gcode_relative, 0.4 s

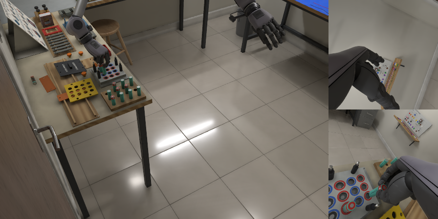R 275 -402 909, 0 0 -100, 42 91 0, 10, tips 15 34 124, 21 59 124, 5 59 125, -12 43 56, -28 40 51. L 480 332 1139, 34 53 -78, -92 2 -39, 96, tips 15 12 123, 26 -105 124, 5 -106 125, -16 -106 122, -40 -102 103. Base. Camera 1537 -61 1778, -73 -2 -69, -1 100 -2

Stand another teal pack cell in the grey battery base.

T1 G91 G1 X-1.0 Y1.1 Z-11.1 A-0.2 B-1.1 C0.0 S0.0
